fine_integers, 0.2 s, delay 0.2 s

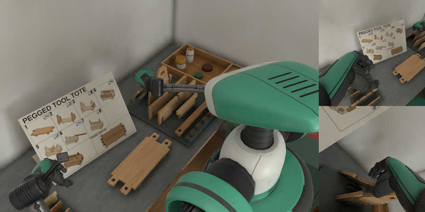R 634 -343 146, 24 -49 -84, 92 -16 36, 23, tips 15 28 124, 21 65 125, 4 66 125, -12 67 122, -28 68 109. L 438 270 317, -13 -48 -87, -97 26 1, 34, tips 15 -23 124, 21 -71 125, 4 -71 125, -12 -72 122, -27 -74 109. Base. Camera -97 543 1131, 42 -58 -70, -81 -59 0
63354,-34299,14642,20375,15631,-1500,2297,1461,2760,12425,2067,6516,12518,426,6597,12539,-1247,6662,12197,-2769,6820,10916,43751,26990,31662,16434,-21327,4271,3357,1468,-2253,12442,2098,-7094,12498,409,-7126,12528,-1244,-7215,12165,-2737,-7395,10908,0,0,0

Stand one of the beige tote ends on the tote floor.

64667,-36819,12403,20337,15554,-1382,2294,1520,2773,12377,2065,6530,12521,428,6623,12551,-1245,6667,12194,-2761,6826,10914,43770,26968,31663,16436,-21326,4267,3340,1465,-2238,12474,2096,-7115,12501,411,-7113,12494,-1247,-7210,12168,-2731,-7341,10896,18,-6,-1
